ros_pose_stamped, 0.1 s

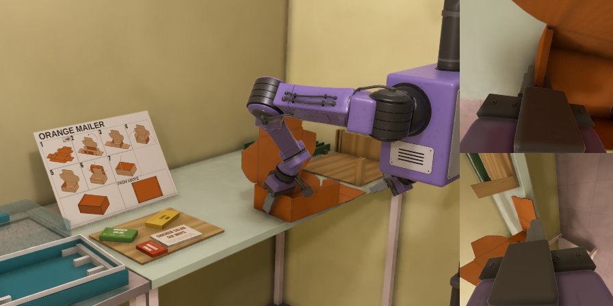R 369 -263 859, 81 -8 -59, -59 5 -81, 0. L 536 74 844, 43 -3 -90, -7 -100 0, 13. Base. Camera -596 1466 1554, 65 -70 -29, -73 -69 1
right_pose: {position: {x: 0.3689, y: -0.2630, z: 0.8586}, orientation: {x: -0.602, y: 0.657, z: -0.337, w: 0.304}}
right_gripper: {position: 0.0000}
left_pose: {position: {x: 0.5357, y: 0.0740, z: 0.8441}, orientation: {x: 0.975, y: -0.033, z: 0.220, w: 0.007}}
left_gripper: {position: 0.0133}
base: {forward: 0.0000, left: 0.0000, turn_left: 0.000}

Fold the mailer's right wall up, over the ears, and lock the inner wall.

right_pose: {position: {x: 0.3690, y: -0.2642, z: 0.8571}, orientation: {x: -0.593, y: 0.659, z: -0.344, w: 0.309}}
right_gripper: {position: 0.0004}
left_pose: {position: {x: 0.5370, y: 0.0744, z: 0.8380}, orientation: {x: 0.972, y: -0.031, z: 0.233, w: 0.007}}
left_gripper: {position: 0.0086}
